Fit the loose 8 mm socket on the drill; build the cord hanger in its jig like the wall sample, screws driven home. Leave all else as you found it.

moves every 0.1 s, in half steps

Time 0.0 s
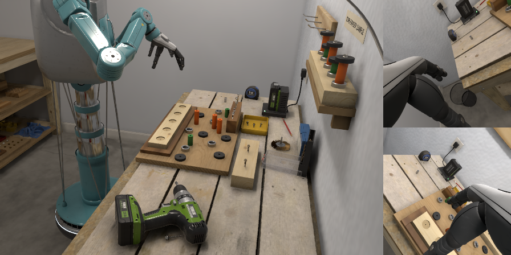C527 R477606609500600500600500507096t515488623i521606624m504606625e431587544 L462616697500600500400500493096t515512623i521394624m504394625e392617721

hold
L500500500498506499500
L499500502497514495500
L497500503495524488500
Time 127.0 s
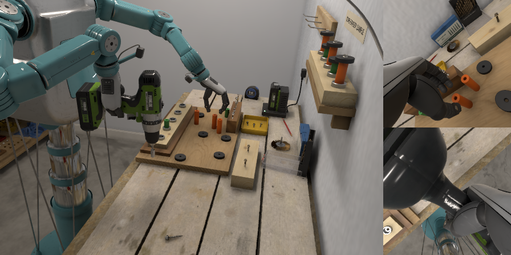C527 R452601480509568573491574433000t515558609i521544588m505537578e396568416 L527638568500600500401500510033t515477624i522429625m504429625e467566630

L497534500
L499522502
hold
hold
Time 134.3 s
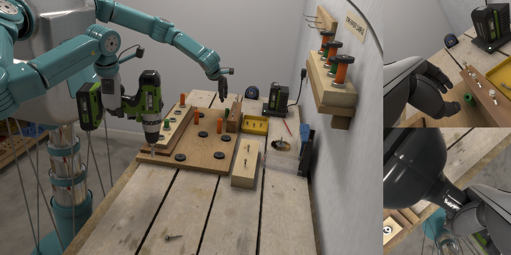C527 R452601480509568573491574433000t515558609i521544588m505537578e396568416 L540636599519598497478501402029t515475624i521431625m504431625e469570622

L534506500495468496500
L520504501497482497500
L509500502500492497500
hold
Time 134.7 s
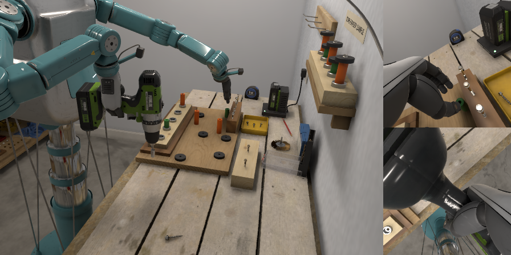C527 R452601480509568573491574433000t515558609i521544588m505537578e396568416 L544637598521598498490500400029t515475624i521431625m504431625e471571611

hold
hold
L499508502500502500500
L499516502
L500530503500504500500
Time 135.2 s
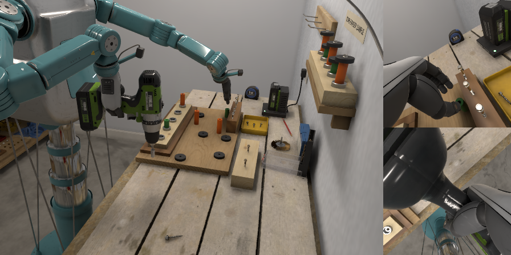C527 R452601480509568573491574433000t515558609i521544588m505537578e396568416 L544639599521598498489500401029t515475624i521431625m504431625e471571611

L502540501
L500546500500502500500
L499544502500502500500
L499534502
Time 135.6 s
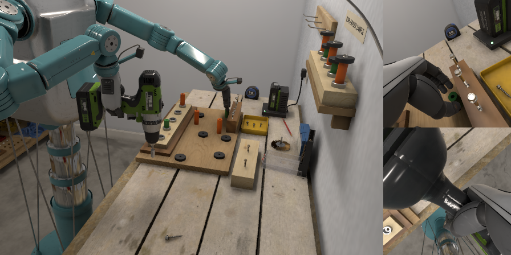C527 R452601480509568573491574433000t515558609i521544588m505537578e396568416 L544648599520598498487500401029t515475624i521431625m504431625e470576606

L500520503
L500510500
hold
hold
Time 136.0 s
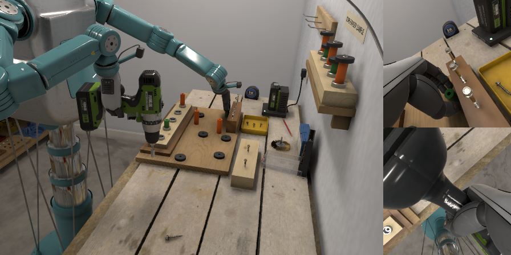C527 R452601480509568573491574433000t515558609i521544588m505537578e396568416 L544651599520598497487500401029t515475624i521431625m504431625e469577604

hold
Lt501494500i500506500m500506500
Lt501489500i500511500m500511500
Lt500497500i500503500m500501500
Lt500493499i500504499m501502499
